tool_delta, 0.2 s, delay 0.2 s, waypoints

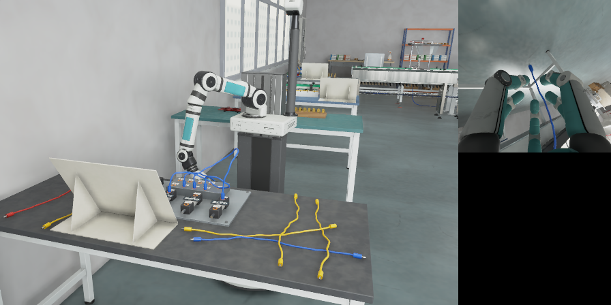R -105 802 1856, 49 80 -36, 62 -61 -50, 41, tips 0 -28 147, 27 -9 146, 17 23 146, -17 23 147, -27 -9 147. Base. Camera 1499, 0 29 96, 100 -1 0

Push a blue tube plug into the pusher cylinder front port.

R477501588500500498499t500500500i500500500m499500500r500500499l500500500 B500499500
